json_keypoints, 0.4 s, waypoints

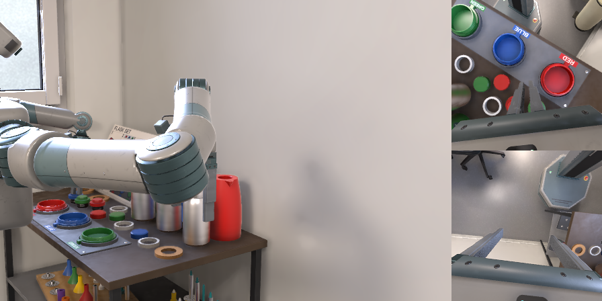R 397 -389 259, 0 0 -100, 0 100 0, 128. L 453 506 85, -19 -18 -97, -69 73 -1, 13. Base. Camera -243 -1421 626, 57 80 -19, 82 -58 2
{"right": {"points": [397.6, -388.7, 379.5, 397.4, -463.2, 259.8, 397.3, -315.2, 259.2]}, "left": {"points": [475.1, 527.6, 200.8, 441.5, 517.3, 84.9, 463.8, 493.7, 85.1]}, "base": [0.0, 0.0, 0.000]}

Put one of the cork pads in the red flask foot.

{"right": {"points": [397.6, -389.0, 379.5, 397.4, -463.3, 259.7, 397.3, -315.3, 259.3]}, "left": {"points": [511.5, 624.0, 198.9, 492.1, 625.3, 79.4, 518.4, 606.2, 79.3]}, "base": [0.0, -0.1, 0.000]}
